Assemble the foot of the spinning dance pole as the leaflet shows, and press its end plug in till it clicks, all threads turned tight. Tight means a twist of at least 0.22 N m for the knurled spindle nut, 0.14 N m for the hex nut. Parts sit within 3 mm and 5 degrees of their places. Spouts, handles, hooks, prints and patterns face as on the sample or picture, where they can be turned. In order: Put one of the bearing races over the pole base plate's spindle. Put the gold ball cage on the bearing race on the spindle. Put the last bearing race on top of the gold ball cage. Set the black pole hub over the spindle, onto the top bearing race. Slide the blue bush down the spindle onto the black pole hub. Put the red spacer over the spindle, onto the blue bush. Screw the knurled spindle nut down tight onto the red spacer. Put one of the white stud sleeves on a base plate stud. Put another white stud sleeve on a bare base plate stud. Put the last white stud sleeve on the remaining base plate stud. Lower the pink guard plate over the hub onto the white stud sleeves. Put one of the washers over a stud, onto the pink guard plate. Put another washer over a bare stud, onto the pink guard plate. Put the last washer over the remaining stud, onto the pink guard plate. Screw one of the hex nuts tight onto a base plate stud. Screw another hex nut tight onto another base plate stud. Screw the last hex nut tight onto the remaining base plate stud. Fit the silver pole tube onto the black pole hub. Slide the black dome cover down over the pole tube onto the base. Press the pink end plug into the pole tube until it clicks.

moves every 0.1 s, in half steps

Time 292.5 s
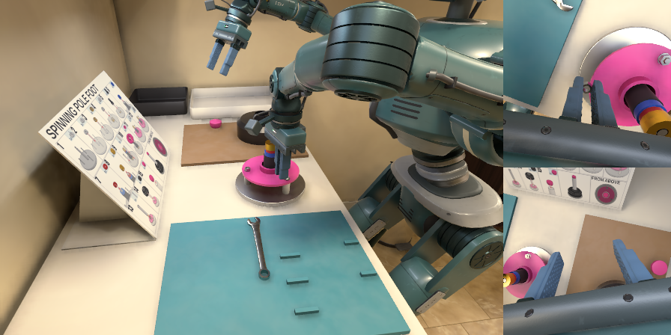C531 R479553466459587472443500582066e553523534 L521597401500600500462500593012e534515335

L529494545502490500500
L513496522
hold
hold
hold
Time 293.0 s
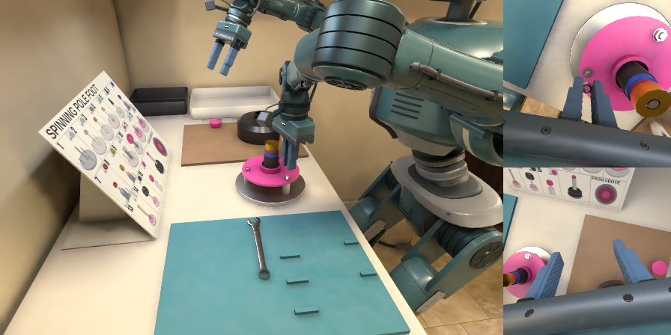C531 R479553466459587472443500582066e553523534 L526596409500600500457500590012e533514340

hold
L496512499
L494522497
L494524497
L496520499
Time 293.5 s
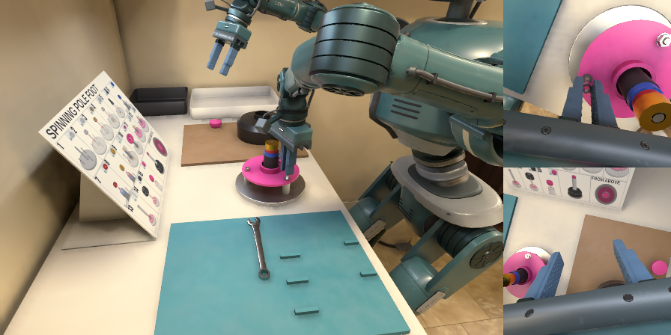C531 R479553466459587472443500582066e553523534 L525600409500600500457500590012e532516340

L498514500
hold
hold
hold
L500502500
L500506500
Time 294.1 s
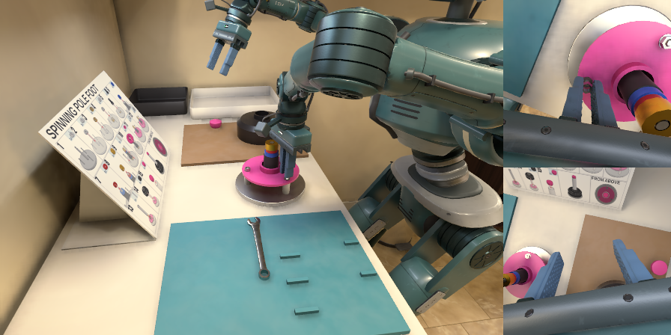C531 R479553466459587472443500582066e553523534 L525601409500600500457500590012e532517340

L500510500
L500510500
hold
hold
hold
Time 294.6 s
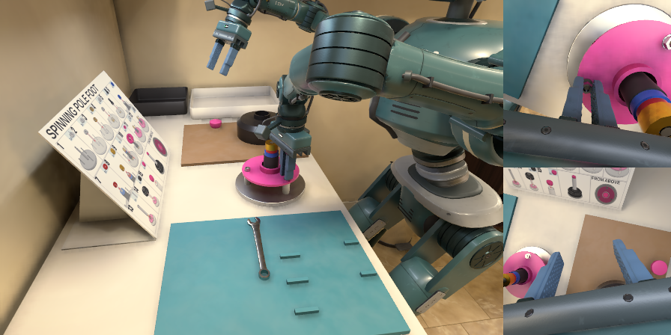C531 R479553466459587472443500582066e553523534 L525603409500600500457500590012e532518341

L498500500498548500500
L498500502498596500500
L498500502498620500500
L498500502498622500500
L500500502498622500500e498508500
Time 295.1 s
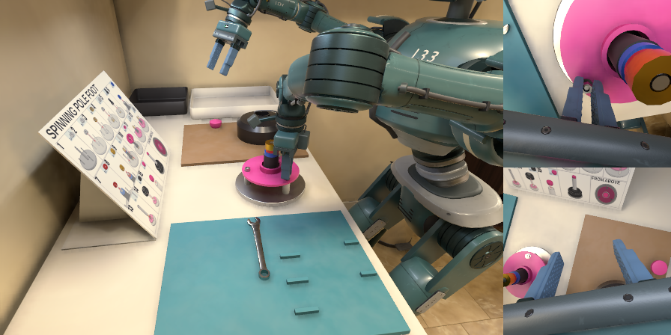C531 R479553466459586472443500582066e553523534 L525603409500600500541500591012e531522340

L500500502500622500500
L500500502498624500500
L500500500498624500500
L500500500498624500500
L500500500500622500500
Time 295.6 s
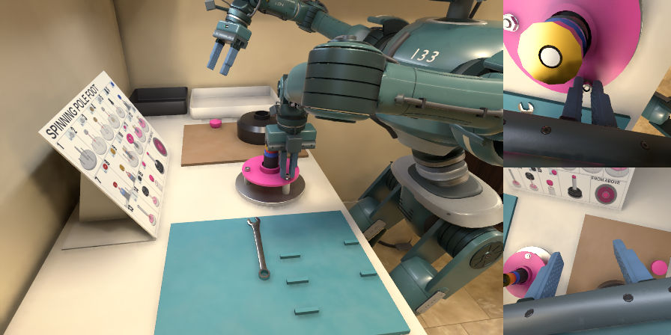C531 R479553466459586472443500582066e553523534 L526603410500600500600500504012e530525339

L500500500500622498500
L500500500498622500500e500502500
L500500498498624500500
L500500498498624500500
L498500498500624500500
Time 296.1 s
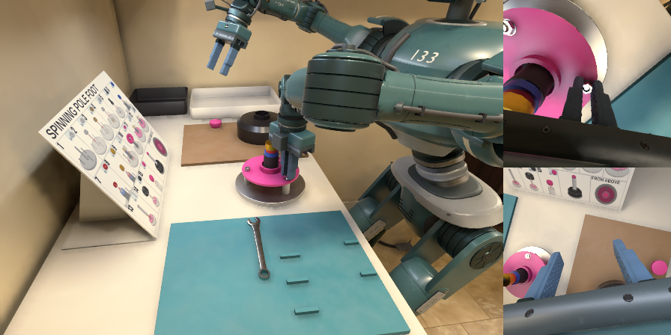C531 R479553466459587472443500582066e553524534 L526603409500600500549500413012e530527338

L498500498500622500500
L498500498498622500500
L498500498498624500500
L498500498498624500500e500498500
L496498497498622500500
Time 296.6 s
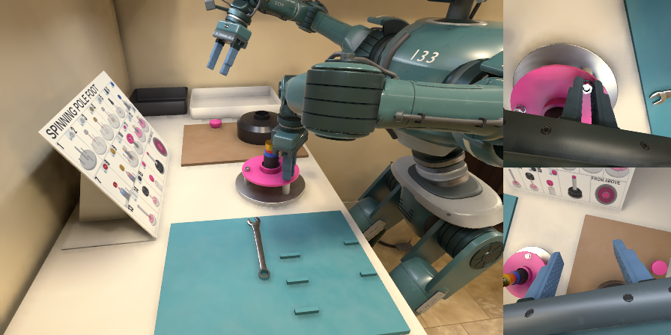C531 R479553466458586472443500582066e553523534 L526603409500600500445500416012e530529337

L496498499498622500500
L496498499500616500500
L496498499500576500500
L498498500500522500510
L500498502500456500509
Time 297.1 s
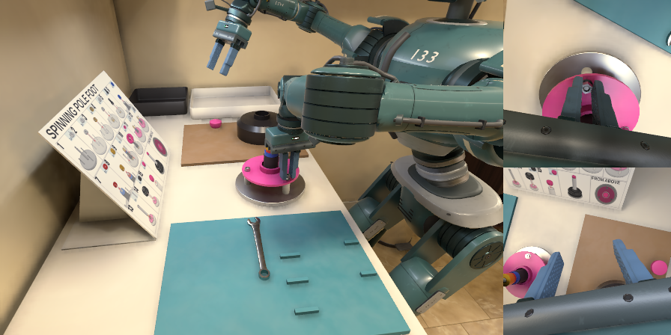C531 R479553466459587472443500582066e553523534 L526603408500600500407500463018e530530336

L500500502500406500500
L502500502500382502500e499492504
L502500502500378502500
L502500502502378500500e501486506
L502502502502378500500
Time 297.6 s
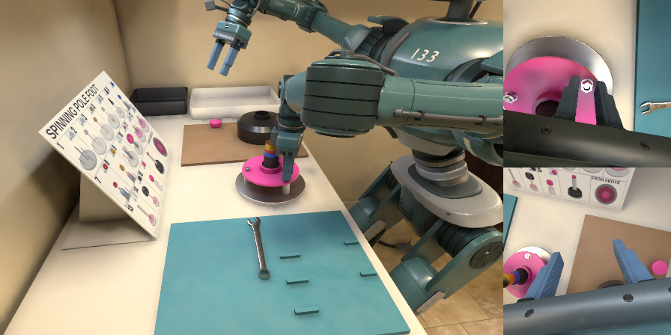C531 R479553466459587472443500582066e553523534 L526603409500600500474500403021e530528337

L500500502500378500500
L500500502500378500500
L498500502502378500500
L498500502502378500500
L498500500500378500500
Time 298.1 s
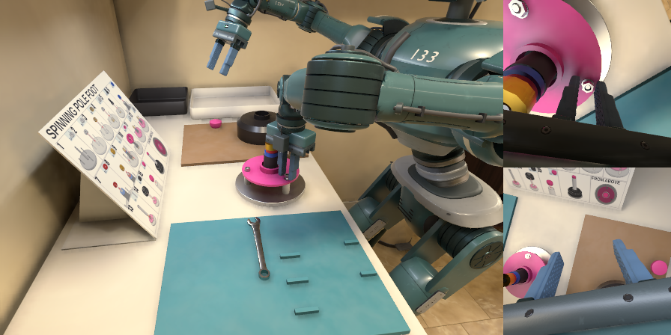C531 R479553466459587472443500582066e553523534 L526603409501600500581500441021e530527338

L498500500500378502500e501486506
L500500500500378502500
L500500500502378500500
L500500500502378500500
L498500498500378500500e502486502
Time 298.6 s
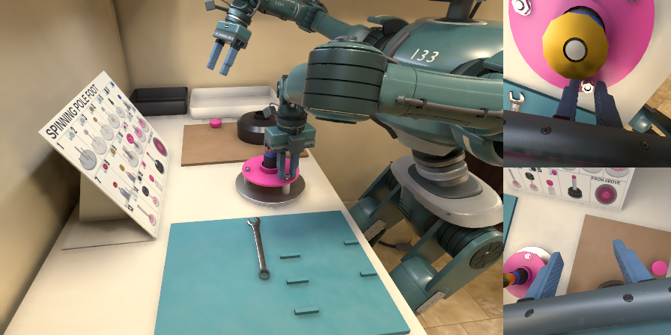C531 R479553466459587472443500582066e553523534 L525603409500600500590500544021e530525339

L500500498500378500500
L500500500500378502500
L500500498500378502500
L500500500500376500500e503482507
L500500500502376500500
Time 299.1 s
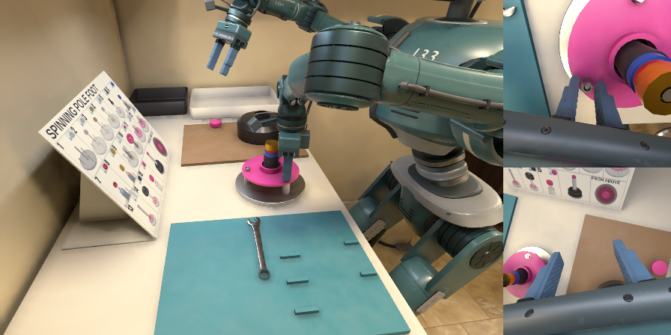C531 R479553466459587472443500582066e553523534 L525603409500600500502500600021e531521340

L500500500500378502500
L502500500500380500500
L500500500500386500500
L500500498500426500500
L500500500500470500500
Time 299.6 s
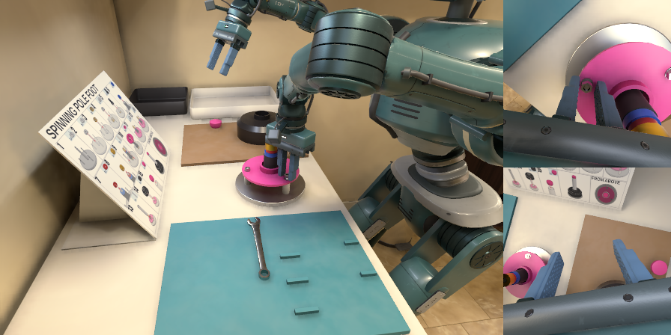C531 R479553466459587472443500582066e553523534 L526603409501600500425501566021e532517342

hold
hold
L500498500500550500479
L500498502500598500500
L500500500500620500500e499510496
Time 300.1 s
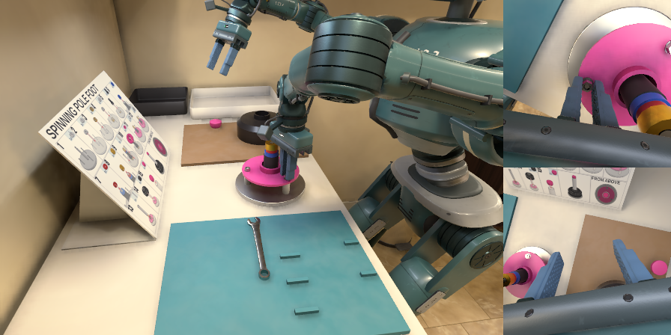C531 R479553466459587472443500582066e553523534 L526603409500600500459500591014e531519341

L500500502500622500500
L500500502500622500500
L500500502500622498500
L500500502500624498500
L500500500500622500500
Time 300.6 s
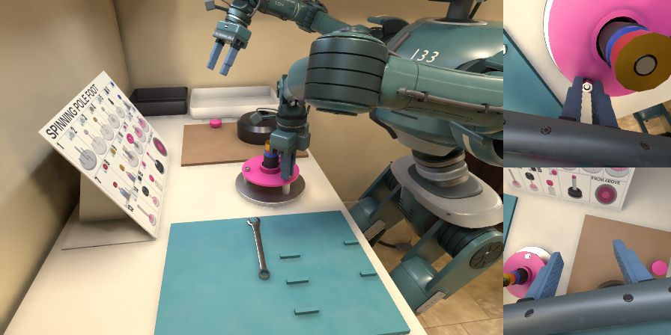C531 R479553466459587472443500582066e553523534 L526603409501600500563500578013e531522340

L498500500500622500500
L500500500500622500500
L498500500500622500500e499508496
L498500500498622500500
L498500500498622500500
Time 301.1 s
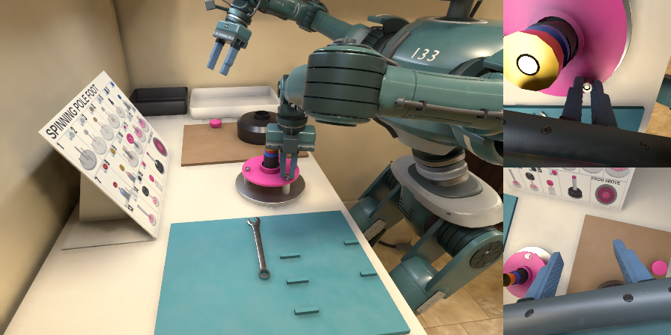C531 R479553466458586472443500582066e553523534 L526603409500600500598500481012e530525338

L498500500498622500500
L498500500500624500500
L496500499500624500500
L496500499498622500500e500502500
L496500501498622500500
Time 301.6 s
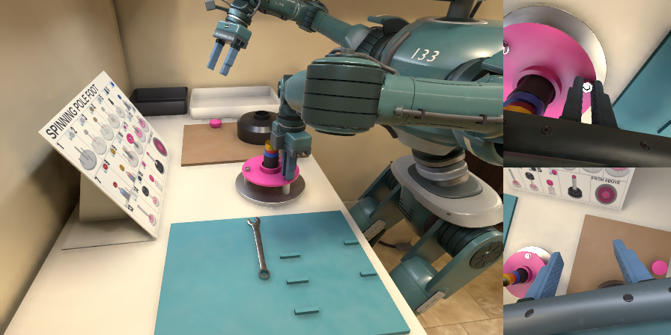C531 R479553466459587472443500582066e553523534 L526603409500600500528500404012e530528338

L496500501500622500500
L496500501500622500500
L496500501500622500500
L496500501500622500500
L495500503500622500500
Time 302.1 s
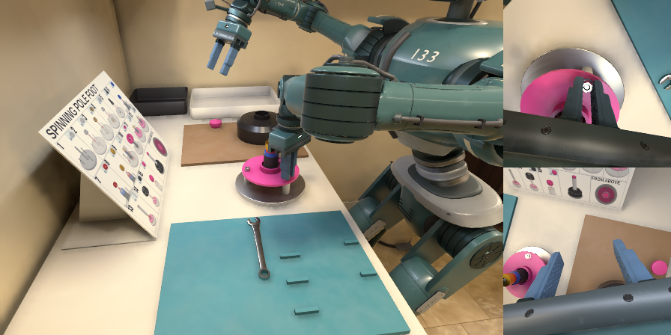C531 R479553466458586472443500582066e553523534 L526603409501600500427500431012e530530337

L495500503500614500500e500498502
L495500503500574500500
L497500504500522500510
L497500504502456502509
L498500502502406502500
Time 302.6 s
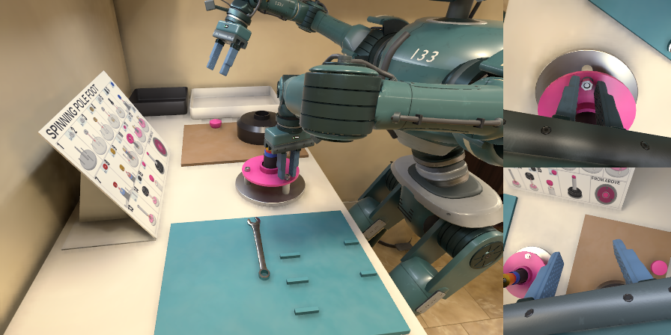C531 R479553466459587472443500582066e553523534 L525603409500600500414500449021e530530337

L500500500502382500500
L500500500500378500500
L500500500500378500500e501488506
L500500500500378500500
L500500500502378500500
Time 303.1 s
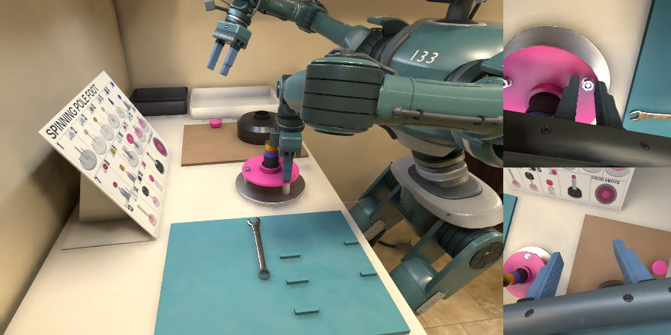C531 R479553466459587472443500582066e553524534 L525603409500600500506500400021e530528338

L500500500502378500500
L500500498500378500500
L500500500500378500500
L500500500500378502500
L500500500500378502500e501484506
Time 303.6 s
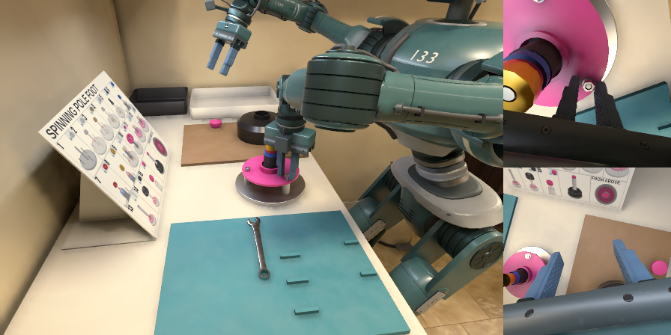C531 R479553466459587472443500582066e553524534 L525603409500600500591500459021e530527338

L502500500502378500500
L500500500502378500500
L500500500500378500500
L500500500500378502500
L500500500500378502500
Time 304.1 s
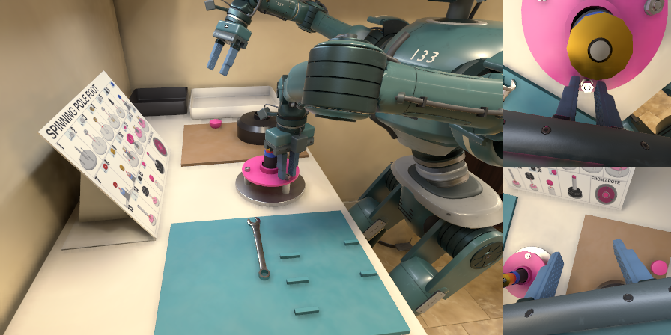C531 R479553466459587472443500582066e553523534 L525603409500600500585500553021e531524339

L500500500500378500500e501486504
L500500500502378500500
L500500500500378502500
L500500500500378500500e503482507
L500500500500378500500
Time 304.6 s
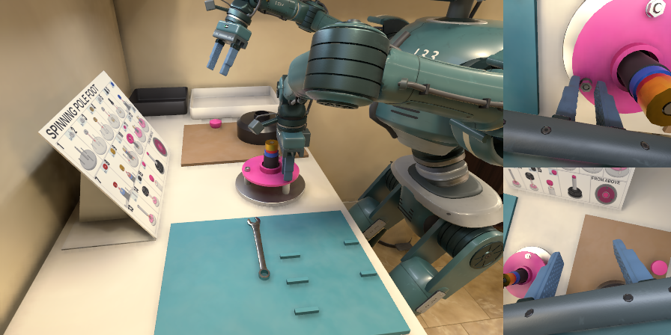C531 R479553466459587472443500582066e553523534 L525603409500600500482500598021e531520340

L500500498500378502500
L500500500500386502500
L500500500500426500500
L500500500500470500500
L500500500
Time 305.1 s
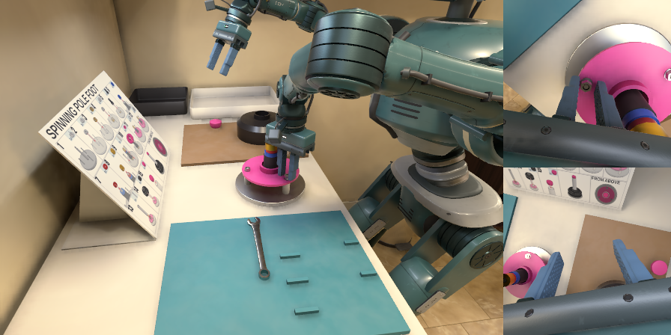C531 R479553466459587472443500582066e553523534 L525603409500600499425500566021e532517342

hold
L500500500500508500479
L500500500500548500500
L500500500500594498500
L500500500500618498500
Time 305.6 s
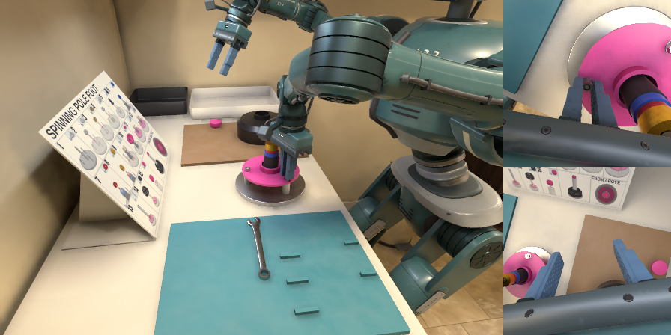C531 R479553466459587472443500582066e553523534 L526603409500600500460501592012e531519341

L500500500500622500500
L500500500500622500500
L500500500500622498500
L500500500500622498500e499510494
L500500500498622500500
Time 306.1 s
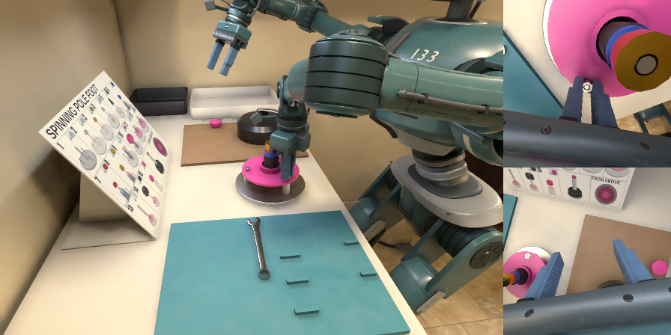C531 R479553466459587472443500582066e553523534 L526603409500600500563500578012e531523339

L498500500498622500500
L498500500500622500500
L498500500500622500500
L498500500498622500500
L498500500498622500500
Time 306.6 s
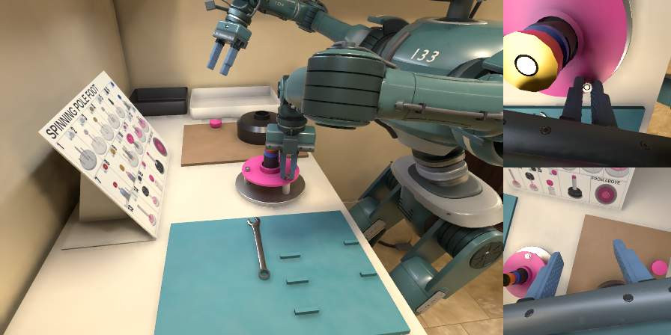C531 R479553466459586472443500582066e553523534 L526603409500600500598500480012e530526338

L498500500498622500500e500500500
L498500500500622500500
L496500499500622500500
L496498499498622500500
L496498499498622500500
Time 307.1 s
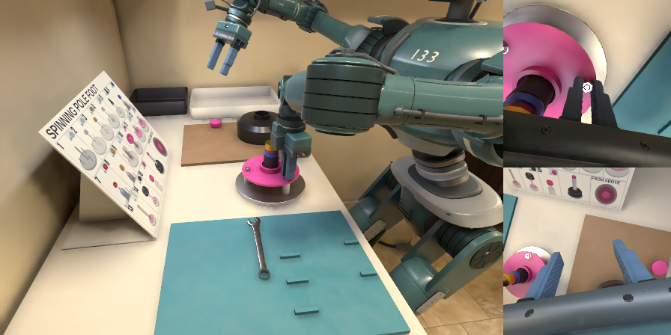C531 R479553466459586472443500582066e553523534 L526604409500600500527500404012e530528338

L496498499498622500500
L496498499500622500500
L496498501500622500500
L496498501500622500500e500500502
L496498501500622500500
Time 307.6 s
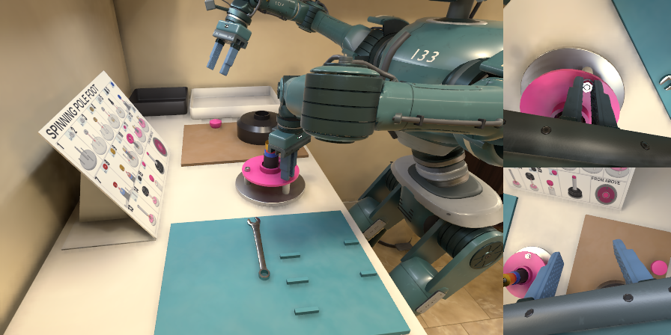C531 R479553466458586472443500582066e553523534 L526604409501600500428500431012e530530337

L496498501500614500500
L498498502500574500500
L498498502500522500510
L498498502500458500509
L498498502500406502500
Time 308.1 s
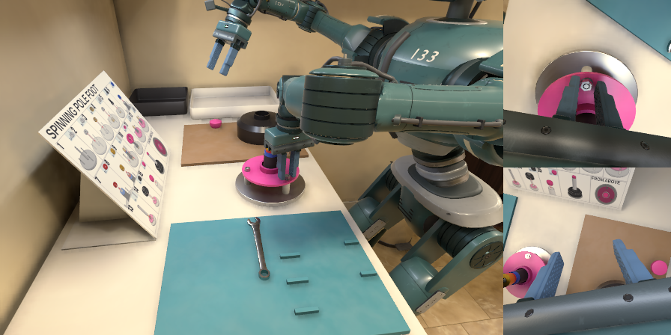C531 R479553466459587472443500582066e553523534 L526603409501600500414500449021e530530337

L500500502500382502500e500490502
L500500500502378500500
L500500500502378500500
L500502498500378500500e501490504
L500500500500378500500
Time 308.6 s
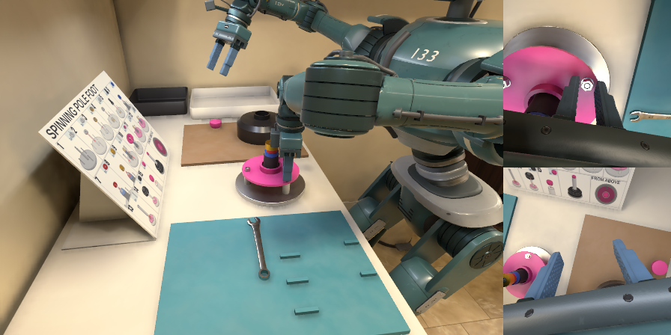C531 R479553466459587472443500582066e553523534 L525604409500600500505500400021e530528338

L500500500500378500500
L500500500502378500500
L500500500502378502500
L500500500500378502500
L500500500500378500500e501486506
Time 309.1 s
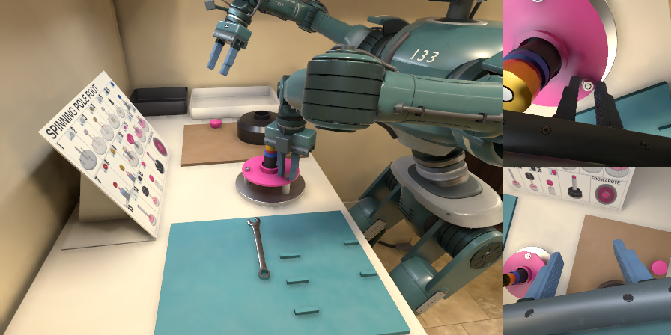C531 R479553466459586472443500582066e553523534 L526603409500600500591500459021e530527338

L500500500500378500500
L500500500502378500500
L502500500502378500500
L500500500500378500500
L500500500500378502500
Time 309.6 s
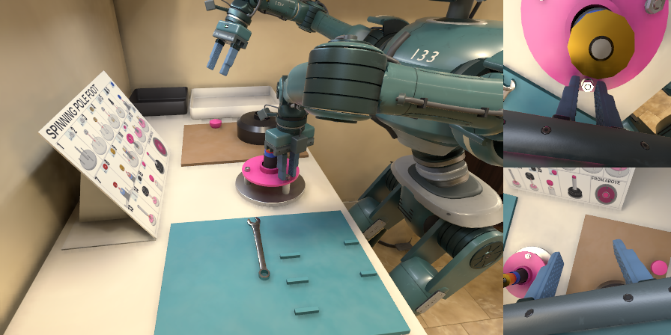C531 R479553466459587472443500582066e553523534 L526603409501600500579500562021e531524339

L500500500500378502500
L500500500500378500500e503480509
L500500500500378500500
L500500500500378502500
L500500500500378502500
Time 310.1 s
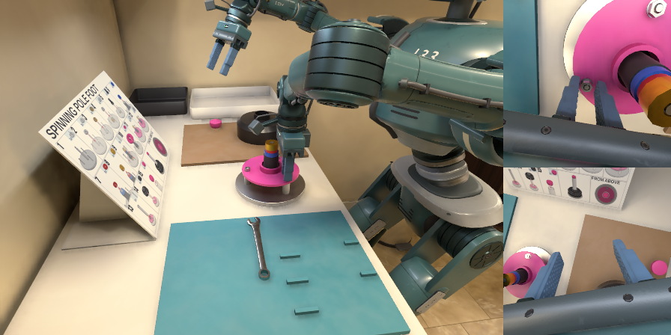C531 R479553466459587472443500582066e553523534 L525603409500600499482501598021e531520341

L500500500502378500500
L500500500502386500500
L500500498500426500500
L500500500500470500500
hold
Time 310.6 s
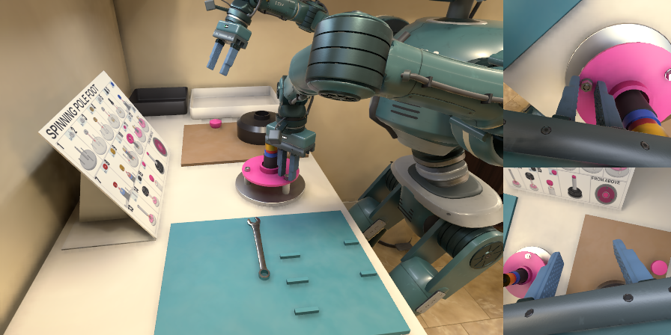C531 R479553466459587472443500582066e553523534 L525603409500600500425500566021e532518341

hold
L500500500500550500479
L500500500498598500500
L500500500498620500500
L500500502500622500500
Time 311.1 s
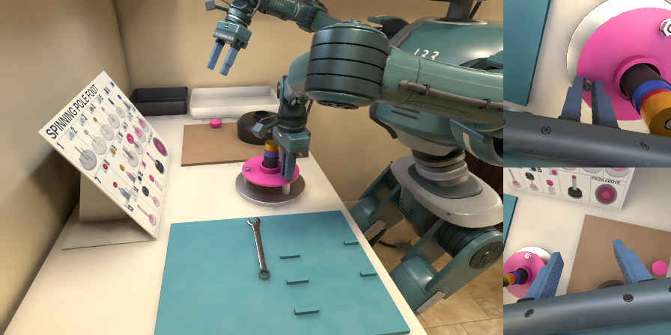C531 R479553466459587472443500582066e553523534 L526603409500600500481500598013e531520340

L500500502500622498500
L500500500500622498500e499508496
L500500500500622500500
L500500500500622500500
L500500500498622500500
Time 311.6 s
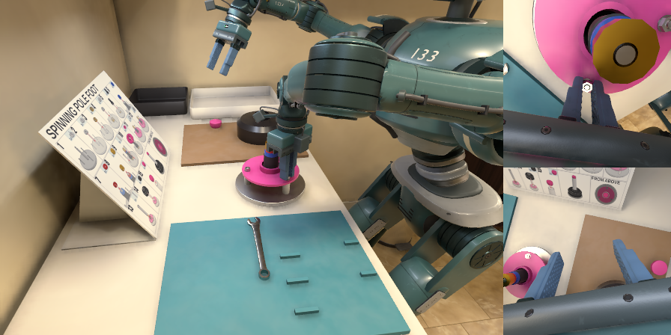C531 R479553466459587472443500582066e553523534 L526604409500600500578500562013e531524339

L498500500498622500500
L498500500500622500500
L498500500500622500500
L498500500500622500500
L498500500500622500500
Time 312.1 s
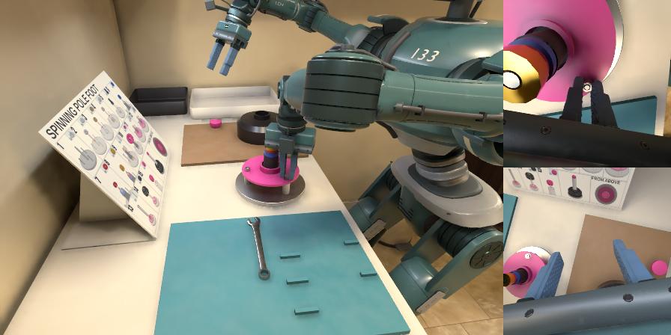C531 R479553466459586472443500582066e553523534 L526604409500600500591500459012e530527338

L498500500500622500500e500504500
L498500500498622500500
L496500499498622500500
L496500499498622500500
L496500501500622500500
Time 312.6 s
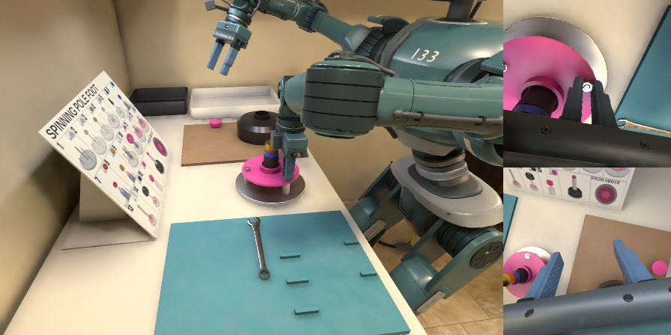C531 R479553466459586472443500582066e553523534 L526604409500600500506500400012e530529337

L496500501500622500500
L496500501498622500500
L496500501498622500500e500500502
L496500501500622500500
L496500501500614500500
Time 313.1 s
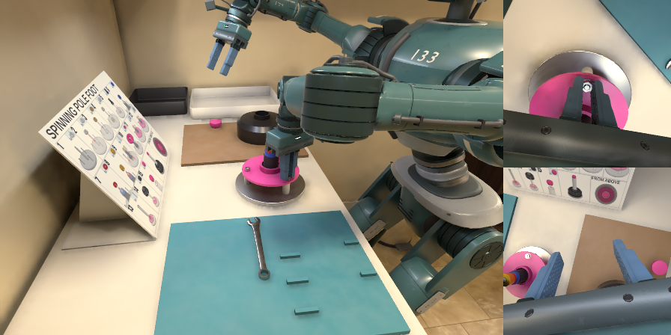C531 R479553466459587472443500582066e553523534 L526604409501600500414500448012e530530337

L498500502500574500500
L498500502500522500510
L498500502500458500509
L498500502502408502500
L500500502502382502500e500492502
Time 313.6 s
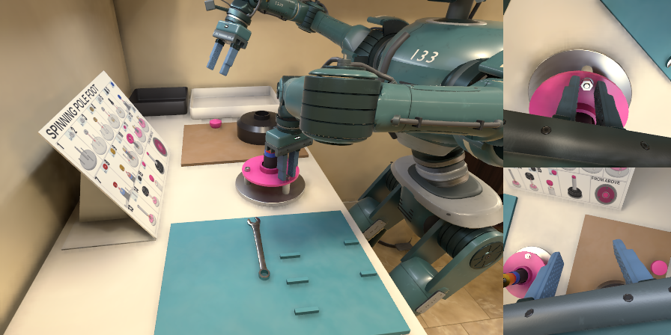C531 R479553466459587472443500582066e553523534 L525604409500600500420500440021e530531337

L500500500500378500500
L500500500500378500500
L500500500500378500500e501488504
L500500500502378500500
L500500500502378500500
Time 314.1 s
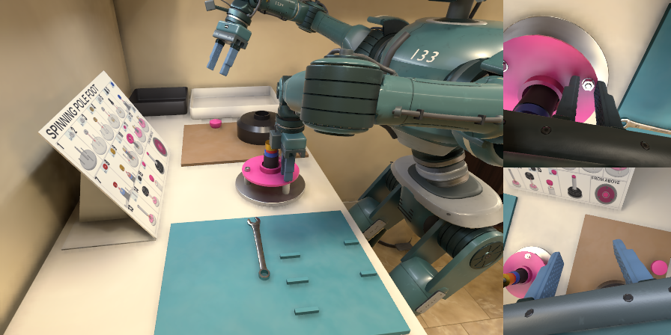C531 R479553466459587472443500582066e553523534 L525604409500600500526500404021e530528338

L500500500500378500500
L500500500500378500500
L500500500500376502500
L500500498500378502500e501486504
L500500500502378500500
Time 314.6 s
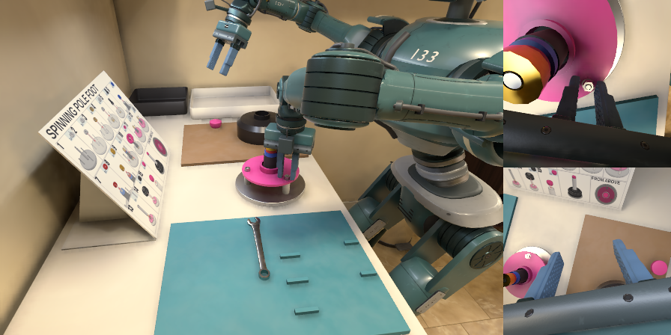C531 R479553466459586472443500582066e553523534 L525604409500600499598500479021e530527338

L500500500502378500500
L500500500500378500500
L500500500500378500500
L500500500500378502500
L502500500500378502500e501486506
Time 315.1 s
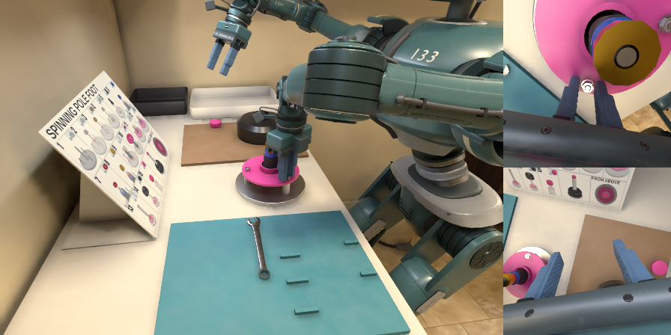C531 R479553466459587472443500582066e553523534 L525604409500600500564500577021e530525339

L502500500500378500500
L500500500502378500500
L498500500500378502500e503482505
L500500500500378502500
L500500500500378500500
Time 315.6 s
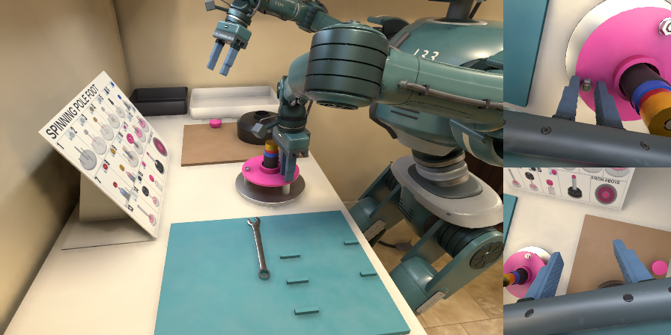C531 R479553466459587472443500582066e553523534 L526604409500600500461500592021e531521341

L500500498502386500500
L500500500500426500500
L500500500500470500500
L500500500
hold
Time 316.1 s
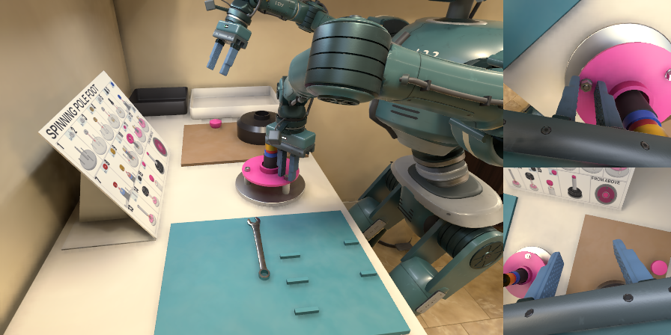C531 R479553466459587472443500582066e553523534 L525604409500600500425500567021e531519341

L500500500500508500479
L500500500500544500500
L500500500500582500500
L500500502500604500500e498508498
L500500502500608500500
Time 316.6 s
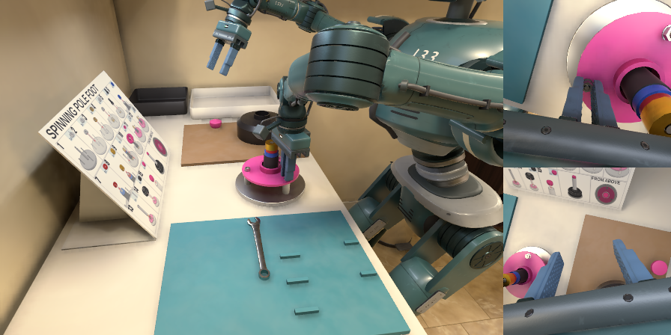C531 R479553466459587472443500582066e553523534 L526604409500600500474500597012e531521340

L500500500500608500500
L500500500498608500500
L500500500498608500500
L500500500498608498500
L500500500498610498500
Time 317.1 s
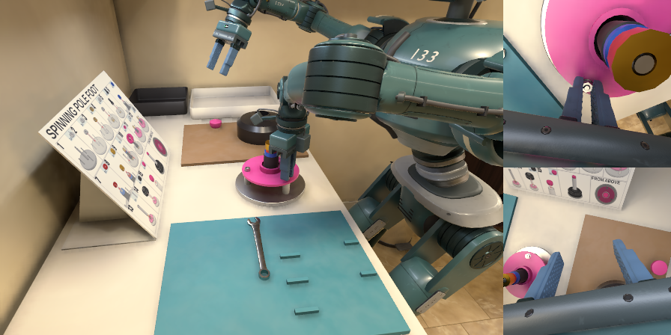C531 R479553466459587472443500582066e553523534 L526604409500600500557500582012e530524339

L500500500498610500500
L498500500500608500500e500502498
L498500500500608500500
L498500498500608500500
L498500498498608500500
